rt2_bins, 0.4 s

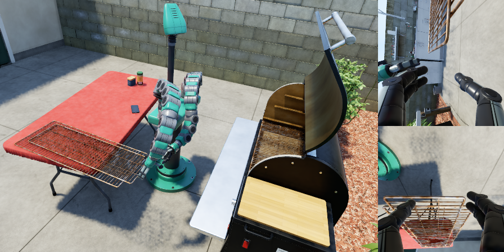R 194 -803 821, -38 -3 -92, 8 -100 0, 99, tips 0 -59 146, 12 58 147, -12 57 147. L 215 -605 771, -26 -91 -31, -1 33 -95, 52, tips 0 35 145, 12 -33 146, -12 -34 146. Camera 838 -1793 1974, -29 77 -56, 91 40 8

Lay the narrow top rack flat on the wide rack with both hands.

0 124 128 106 128 128 128 54 128 128 128 128 128 128 128 128 128 128 128 128 128 128 128 149 128 128 128 128 128 128 128 128 128
